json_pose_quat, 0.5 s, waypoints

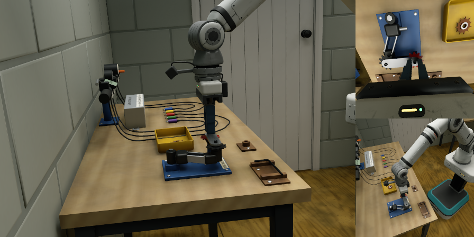R 699 0 88, 1 0 -100, -29 -96 -1, 14. Camera 1099 828 352, -35 -91 -25, -93 37 -7
{"arm": {"position": [0.699, 0.000, 0.088], "rotation": [0.003, -0.989, 0.146, -0.005], "gripper": 0.014}}

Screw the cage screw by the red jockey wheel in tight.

{"arm": {"position": [0.700, 0.000, 0.088], "rotation": [0.002, -0.988, 0.154, -0.005], "gripper": 0.000}}
